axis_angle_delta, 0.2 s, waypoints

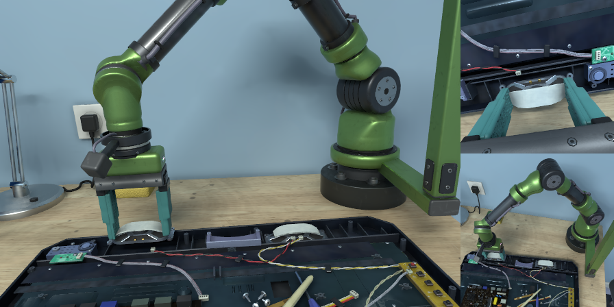R 410 205 50, 0 0 -100, 100 8 0, 71. Camera 239 661 298, 5 -96 -29, -100 -4 -6

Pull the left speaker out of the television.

position: 0.1 -1.2 1.5; rotation: -0.35 0.93 0.09 0.2; gripper: 6.1
